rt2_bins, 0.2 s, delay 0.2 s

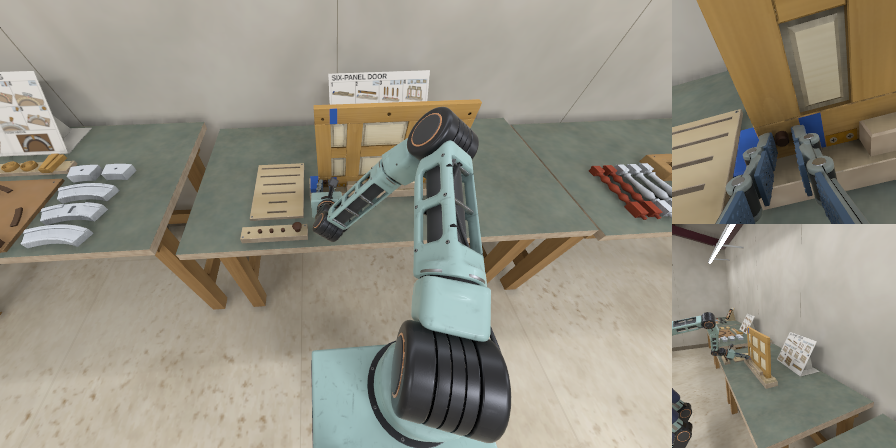R 678 114 72, 94 -1 -35, -1 -100 0, 20. Base. Camera -6 129 729, 61 -5 -79, -8 -100 0

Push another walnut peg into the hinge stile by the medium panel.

0 112 134 133 130 131 127 217 128 128 128
